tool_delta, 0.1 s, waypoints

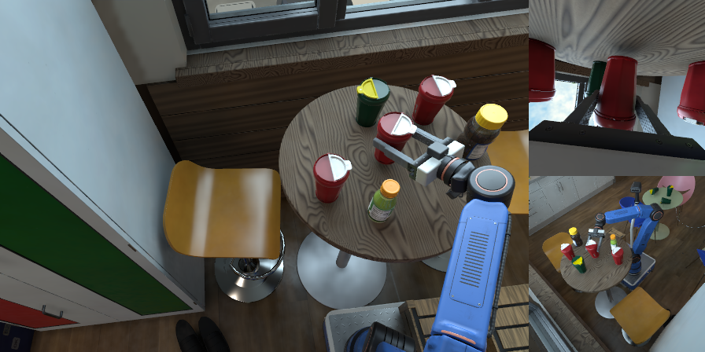R 283 779 579, -56 27 78, -81 -2 -58, 80. Camera 1907, -6 86 51, 100 7 0

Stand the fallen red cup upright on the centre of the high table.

R511504507498495498490
